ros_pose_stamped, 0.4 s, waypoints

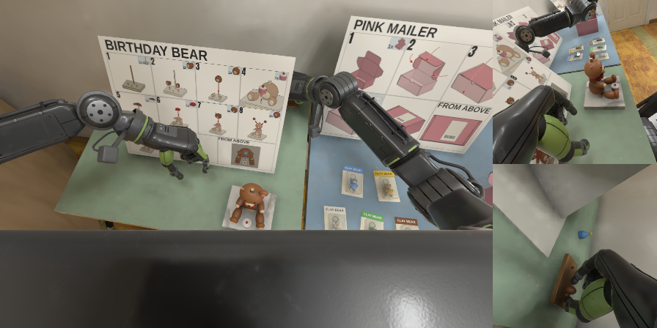R 575 -137 24, 52 -18 -83, 33 95 0, 12, tips 15 27 124, 15 65 125, 6 43 74, -10 41 66, -21 39 59. L 292 127 99, -32 -15 -94, -24 97 -7, 28, tips 15 -17 124, 15 -77 125, 6 -44 75, -10 -40 66, -21 -39 60. Base. Head 0 66. Camera 83 1 613, 41 0 -91, 0 -100 0
right_pose: {position: {x: 0.5749, y: -0.1372, z: 0.0239}, orientation: {x: 0.158, y: 0.944, z: -0.047, w: 0.285}}
right_gripper: {position: 0.0116}
right_thumb: {thumb_x: 0.0152, thumb_y: 0.0274, thumb_z: 0.1236}
right_index: {index_x: 0.0154, index_y: 0.0651, index_z: 0.1249}
right_middle: {middle_x: 0.0062, middle_y: 0.0430, middle_z: 0.0735}
right_ring: {ring_x: -0.0097, ring_y: 0.0406, ring_z: 0.0656}
right_little: {little_x: -0.0209, little_y: 0.0392, little_z: 0.0592}
left_pose: {position: {x: 0.2917, y: 0.1275, z: 0.0991}, orientation: {x: 0.115, y: -0.977, z: 0.055, w: 0.169}}
left_gripper: {position: 0.0284}
left_thumb: {thumb_x: 0.0147, thumb_y: -0.0167, thumb_z: 0.1245}
left_index: {index_x: 0.0153, index_y: -0.0767, index_z: 0.1255}
left_middle: {middle_x: 0.0064, middle_y: -0.0436, middle_z: 0.0747}
left_ring: {ring_x: -0.0098, ring_y: -0.0403, ring_z: 0.0663}
left_little: {little_x: -0.0214, little_y: -0.0390, little_z: 0.0599}
base: {forward: 0.0000, left: 0.0000, turn_left: 0.000}
head: {pan: 0.000, tilt: 1.150}

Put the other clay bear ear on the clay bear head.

right_pose: {position: {x: 0.5746, y: -0.1371, z: 0.0234}, orientation: {x: 0.159, y: 0.944, z: -0.047, w: 0.286}}
right_gripper: {position: 0.0000}
right_thumb: {thumb_x: 0.0157, thumb_y: 0.0387, thumb_z: 0.1210}
right_index: {index_x: 0.0169, index_y: 0.0537, index_z: 0.1220}
right_middle: {middle_x: 0.0062, middle_y: 0.0430, middle_z: 0.0689}
right_ring: {ring_x: -0.0097, ring_y: 0.0406, ring_z: 0.0611}
right_little: {little_x: -0.0201, little_y: 0.0397, little_z: 0.0557}
left_pose: {position: {x: 0.2914, y: 0.1275, z: 0.0992}, orientation: {x: 0.114, y: -0.978, z: 0.054, w: 0.163}}
left_gripper: {position: 0.0281}
left_thumb: {thumb_x: 0.0147, thumb_y: -0.0169, thumb_z: 0.1245}
left_index: {index_x: 0.0153, index_y: -0.0767, index_z: 0.1254}
left_middle: {middle_x: 0.0060, middle_y: -0.0443, middle_z: 0.0744}
left_ring: {ring_x: -0.0098, ring_y: -0.0404, ring_z: 0.0664}
left_little: {little_x: -0.0211, little_y: -0.0391, little_z: 0.0606}
base: {forward: 0.0000, left: 0.0002, turn_left: 0.000}
